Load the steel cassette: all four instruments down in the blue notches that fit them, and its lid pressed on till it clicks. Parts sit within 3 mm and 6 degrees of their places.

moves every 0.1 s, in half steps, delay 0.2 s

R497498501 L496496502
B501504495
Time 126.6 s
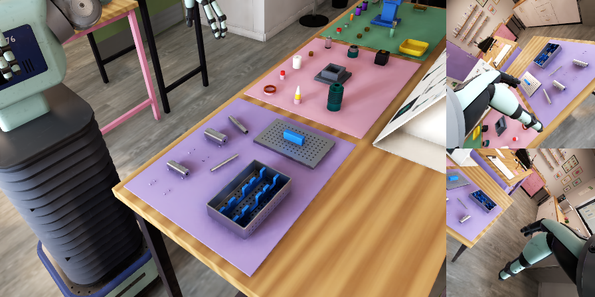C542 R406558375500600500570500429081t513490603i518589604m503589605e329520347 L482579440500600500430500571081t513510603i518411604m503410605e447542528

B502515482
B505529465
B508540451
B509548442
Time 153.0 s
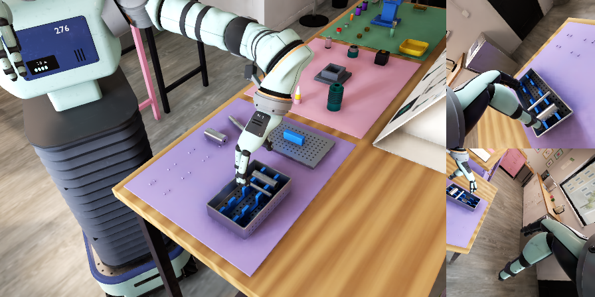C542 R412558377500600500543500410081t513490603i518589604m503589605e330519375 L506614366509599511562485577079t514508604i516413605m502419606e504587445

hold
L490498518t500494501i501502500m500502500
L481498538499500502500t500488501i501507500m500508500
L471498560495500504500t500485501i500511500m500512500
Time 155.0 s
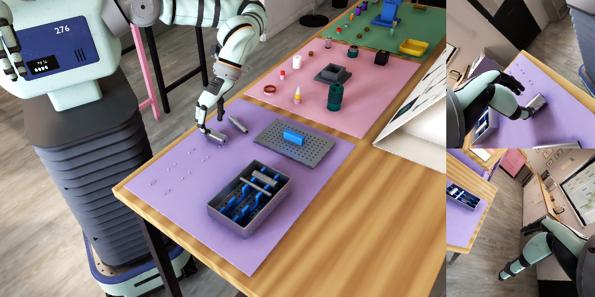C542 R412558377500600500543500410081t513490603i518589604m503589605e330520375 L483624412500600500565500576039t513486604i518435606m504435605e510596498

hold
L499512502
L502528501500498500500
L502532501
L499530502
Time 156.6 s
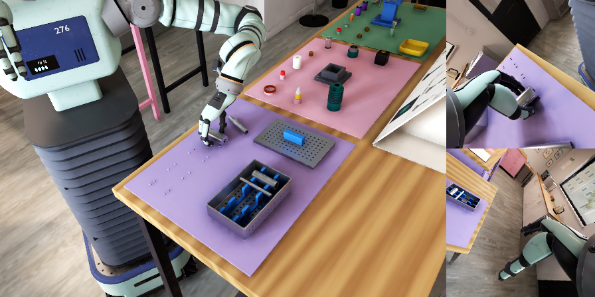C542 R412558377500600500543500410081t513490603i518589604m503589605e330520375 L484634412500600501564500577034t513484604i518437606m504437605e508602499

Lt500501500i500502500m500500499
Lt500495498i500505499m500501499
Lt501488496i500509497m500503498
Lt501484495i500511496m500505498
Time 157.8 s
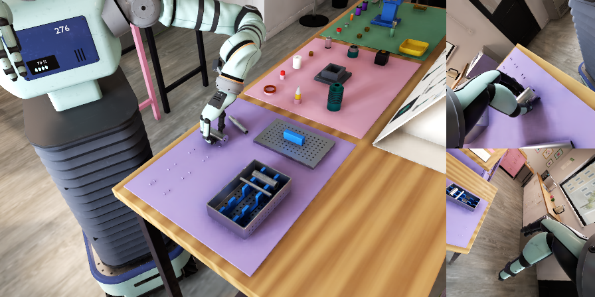C542 R412558377500600500543500410081t513490603i518589604m503589605e330520375 L484634412500600501564500577019t513478604i518446605m503445605e508602499

L497458501
L499444497
L502436482501500498500
L508436460505500496500
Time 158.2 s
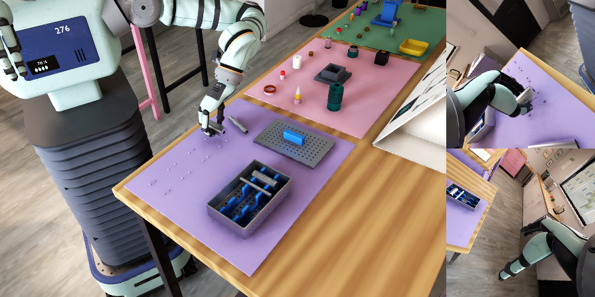C542 R412558377500600500543500410081t513490603i518589604m503589605e330520375 L484626412500600500564500577019t513478604i518446605m503445605e509599499

L517458429508500491500
L522482406510500490500
L525492399512500489500
L525496399512500489500e482502377
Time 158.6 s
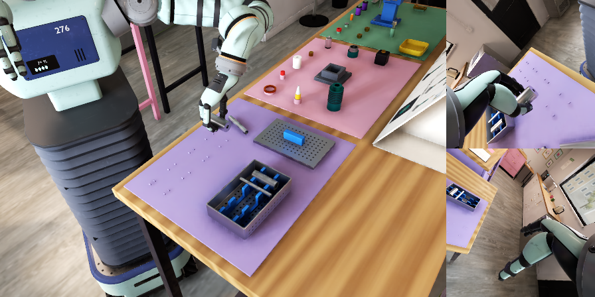C542 R412558377500600500543500410081t513490603i518589604m503589605e330520375 L487616403504600504564494576019t513478604i518446605m503445605e512591486

L523496399511500488500e471500379
L523496399510500485500
L522498404510500485500
L521506413509500487500
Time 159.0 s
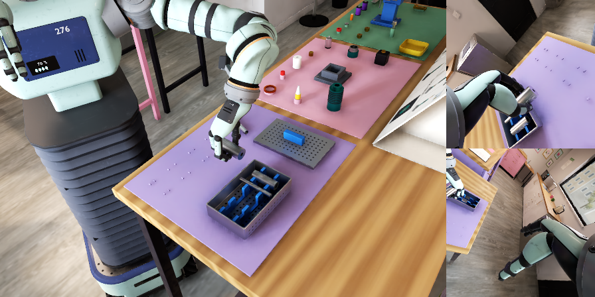C542 R412558376500600500543500410081t513490603i518589604m503589605e330520375 L493616380510598515564482575019t513478604i518446605m503445605e509590459

L513522439506500492500
L506536463502500494500
L503534485
L499522497t502484495
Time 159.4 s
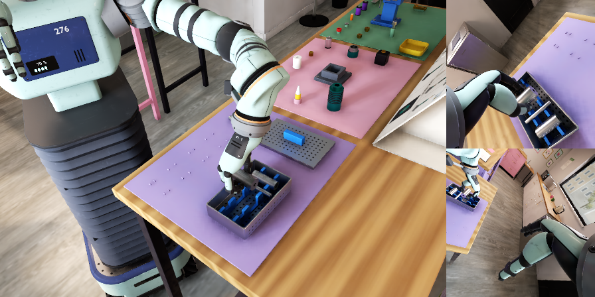C542 R412558376500600500543500410081t513490603i518589604m503589605e330519375 L499620361518596524562470572019t513478604i518446605m503445605e499586437

L498510503
hold
hold
L497496501
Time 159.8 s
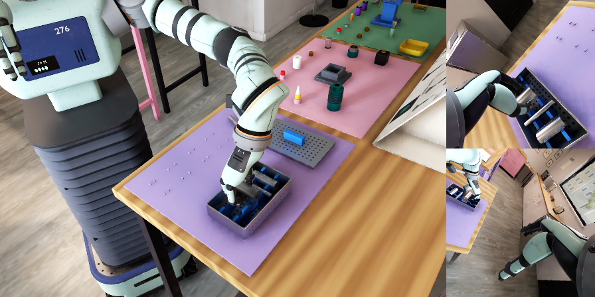C542 R412558377500600500543500410081t513490603i518589604m503589605e330519375 L500625360519595523562470573019t513477604i518446605m503445605e497589435

hold
hold
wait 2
L496508502
L496520502500502500500
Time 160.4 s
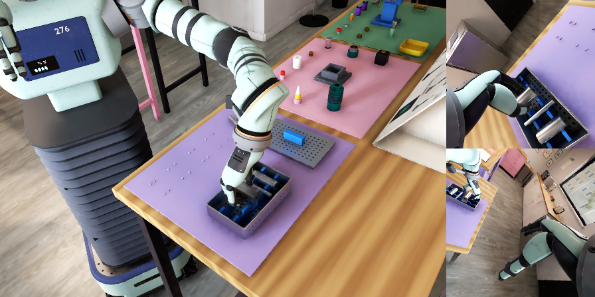C542 R412558377500600500543500410081t513490603i518589604m503589605e330520375 L499625359519595523562470573019t513477604i518446605m503445605e497589435

L496522502
L498520503
L498516503
L496510502
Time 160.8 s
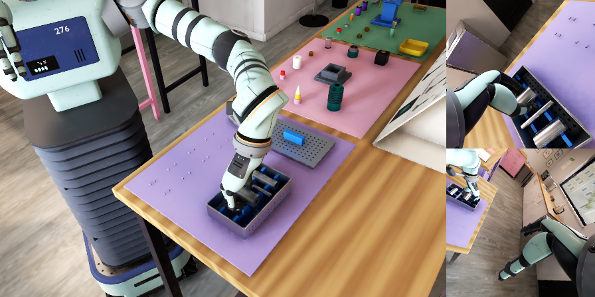C542 R412558377500600500543500410081t513490603i518589604m503589605e330520375 L499629359519595523563470572019t513477604i518446605m503445605e497591436

hold
hold
L496496502
hold
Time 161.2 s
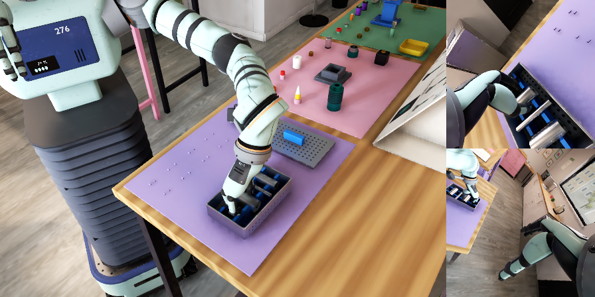C542 R412558377500600500543500410081t513490603i518589604m503589605e330520375 L499632360519595523562470572019t513477604i517446605m503445605e497593436

Lt502488497i500508498m500504499
Lt501496499i500503499m500501499
L496494502t500501500i500499500m500499500
Lt500501500i500499500
Lt500501500i500498500m500498500
Lt500502500i500498500m500497500
L496492502i500497500m500497500
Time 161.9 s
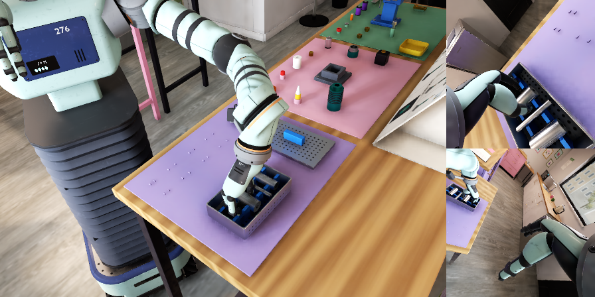C542 R412558377500600500543500410081t513490603i518589604m503589605e330520375 L499632360519595523562470572023t513479604i517444606m503444605e497593436

L498480503
L498464503
L497442508
L499426519i500498500
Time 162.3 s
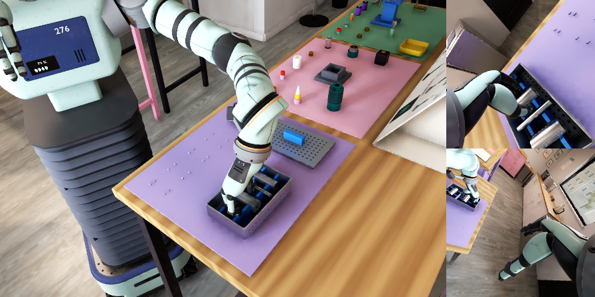C542 R412558377500600500543500410081t513490603i518589604m503589605e330520375 L499631360519595523562470572027t513481604i517441606m503441605e497592436

L497440551497506505500i500499500
L498464585493512510500
L499484605491514513500
L498494613491516513500
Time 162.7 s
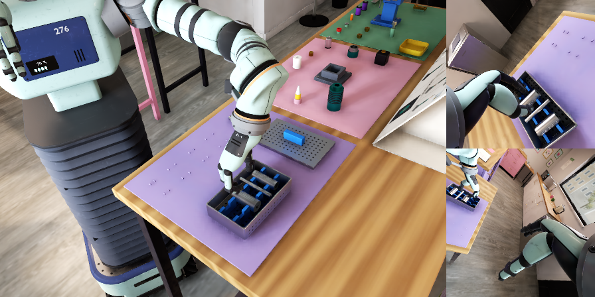C542 R412558376500600500543500410081t513490603i518589604m503589605e330520375 L499618365519596521564472571028t513481604i517440606m503440605e501587441

L497498614492516512500
L496498613494516513500
L494498612493516514500e512504610
L495498610493514514500e504502612
